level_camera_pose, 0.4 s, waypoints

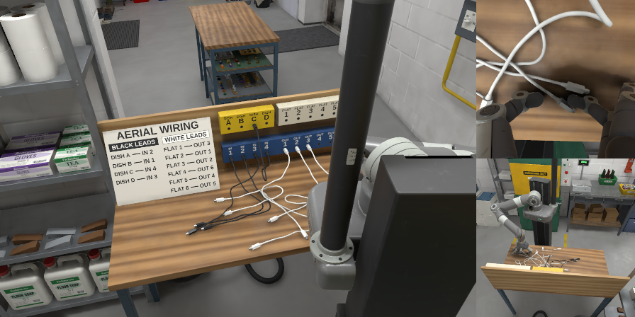R 342 939 937, 0 100 0, 98 0 18, 41, tips 0 -33 158, 30 122 160, 0 31 160, -30 123 158. Base. Camera 944, -3 59 80, 100 4 0
R585735484500600500598500518041t500500500i500500500m500500500r500500500 B500500500

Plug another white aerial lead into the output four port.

R585735484500600500598500519031t500506500i500503497m500496500r500501499 B501500500
